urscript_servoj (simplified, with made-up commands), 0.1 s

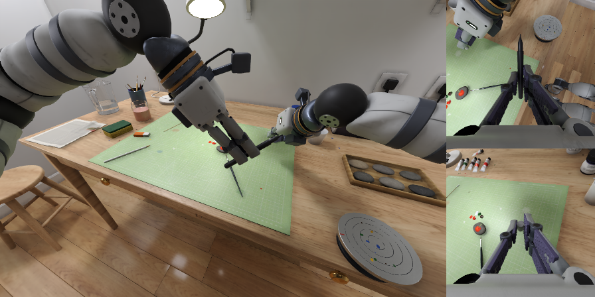R joints 125 19 90 88 64 57 64, 605 39 94, 63 38 -68, 33 -92 -21, 12. L joints 134 53 105 120 110 73 7, 396 83 169, 23 -54 -81, -91 -41 2, 10. Torso joints 336. Camera 165 33 343, 75 30 -59, 37 -93 0
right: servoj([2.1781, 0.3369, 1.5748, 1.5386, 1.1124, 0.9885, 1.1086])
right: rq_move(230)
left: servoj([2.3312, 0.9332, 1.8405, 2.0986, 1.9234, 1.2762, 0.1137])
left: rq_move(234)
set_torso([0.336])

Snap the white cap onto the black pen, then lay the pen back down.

right: servoj([2.2032, 0.4420, 1.6475, 1.6886, 1.2064, 1.0373, 1.2380])
right: rq_move(255)
left: servoj([2.3325, 0.9323, 1.8401, 2.0992, 1.9222, 1.2772, 0.1157])
left: rq_move(255)
